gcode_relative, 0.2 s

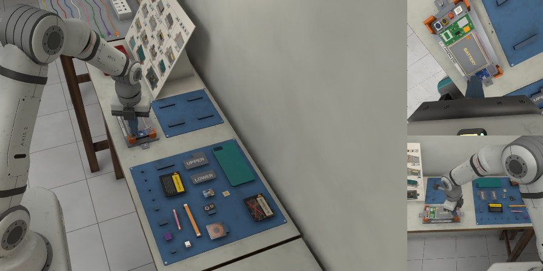R 427 350 42, 0 -1 -100, 92 -40 0, 0. Camera 291 -598 965, 26 66 -71, 94 -35 2

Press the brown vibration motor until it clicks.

G91 G1 X0.2 Y0.1 Z-4.2
